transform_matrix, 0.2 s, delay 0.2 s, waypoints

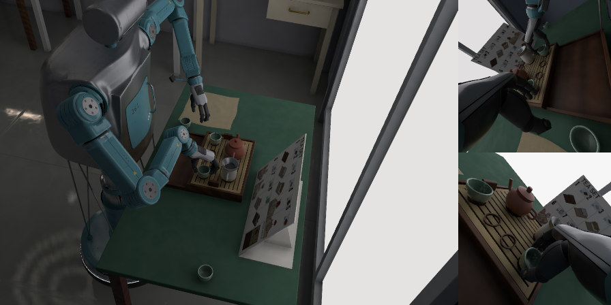R 367 24 75, 0 0 -100, 96 26 0, 43, tips 15 16 124, 21 74 125, 3 75 125. L 269 291 121, 0 0 -100, -71 70 0, 62, tips 16 -8 124, 21 -85 125, 4 -85 125. Base. Camera 602 -1047 1280, -9 70 -71, 97 21 8
right matrix: -0.263 0.965 0.004 0.367 0.965 0.263 0.001 0.024 0.000 0.004 -1.000 0.075; gripper: 0.043; thumb: 0.015 0.016 0.124; index: 0.021 0.074 0.125; middle: 0.003 0.075 0.125
left matrix: -0.703 -0.712 0.000 0.269 -0.712 0.703 -0.001 0.291 0.001 -0.001 -1.000 0.121; gripper: 0.062; thumb: 0.016 -0.008 0.124; index: 0.021 -0.085 0.125; middle: 0.004 -0.085 0.125
base: 0.000 0.000 0.000

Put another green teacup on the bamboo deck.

right matrix: -0.268 0.963 0.002 0.367 0.963 0.268 -0.004 0.024 -0.004 0.001 -1.000 0.075; gripper: 0.049; thumb: 0.015 0.013 0.125; index: 0.021 0.077 0.125; middle: 0.003 0.078 0.125
left matrix: -0.701 -0.713 -0.005 0.269 -0.713 0.701 -0.002 0.292 0.004 0.002 -1.000 0.121; index: 0.022 -0.084 0.125
